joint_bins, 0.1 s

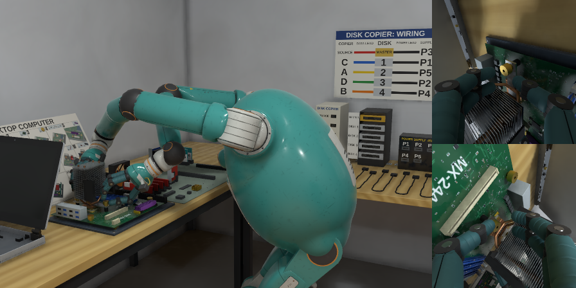R joints 133 7 -100 98 -137 81 -83, 482 212 65, 81 21 -55, 40 50 77, 22, tips 0 -21 146, 12 18 147, -12 18 147. L joints 131 22 -119 60 -84 102 -55, 598 149 66, 6 76 -65, -35 -59 -72, 22, tips 0 20 146, 12 -19 147, -12 -19 146. Torso joints 377. Base. Camera -86 1540 500, 17 -97 -19, -98 -18 -1

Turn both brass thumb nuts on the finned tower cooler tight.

128 127 128 128 128 129 128 38 128 128 128 128 128 128 128 128 128 128 129 128 129 128 128 128 45 128 128 128 128 128 128 128 128 128 128 128 128 128
